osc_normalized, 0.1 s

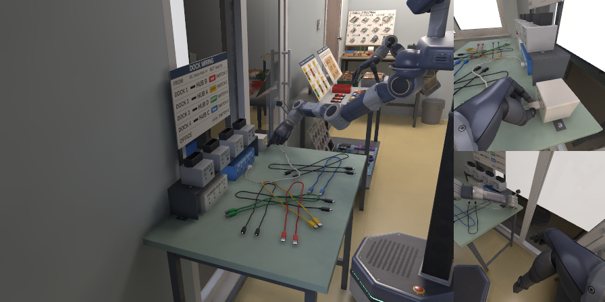R 363 -302 272, -16 34 -93, 90 43 1, 96, tips 15 -12 123, 21 106 124, 4 106 125, -13 107 122, -28 104 102. L 673 177 33, 54 21 -82, 26 -96 -7, 2, tips 14 -36 124, 15 -61 126, 7 -45 62, -10 -43 55, -22 -42 50. Base. Camera -177 1683 714, 55 -74 -38, -81 -58 -6

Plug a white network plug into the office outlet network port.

[0.000, 0.000, 0.000, 0.000, 0.000, 0.000, -1.00, 0.000, 0.000, 0.000, 0.000, 0.000, 0.000, 0.000, 0.000, 0.000, 0.000, 0.000, 0.000, 0.000, 0.000, 0.000, 0.000, 0.000, 0.000, 0.000, 0.000, 0.000, 0.91, 0.000, 0.000, 0.000, -0.003, -0.007, 0.001, 0.000, 0.000, 0.000, 0.000, 0.000, 0.000, 0.000, 0.000, 0.000, -0.002, 0.000, 0.000]
